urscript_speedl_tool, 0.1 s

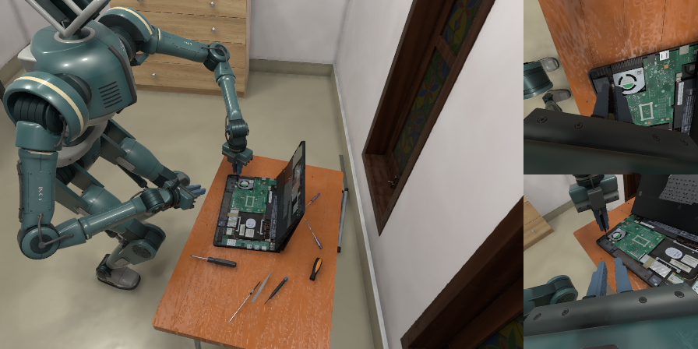R -168 938 841, 57 47 67, 76 0 -65, 14. L -46 1000 1005, -1 100 1, 84 1 -55, 9. Base. Camera 1069, 4 71 70, 100 -5 0

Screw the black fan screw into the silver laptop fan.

speedl(in_tool([0.000, 0.000, 0.000, 0.00, 0.00, 0.00]), a=5) # right
rq_move(222) # right
speedl(in_tool([-0.005, -0.012, 0.002, 0.00, 0.00, 2.21]), a=5) # left
rq_move(255) # left
set_base([0.000, 0.000, 0.00])
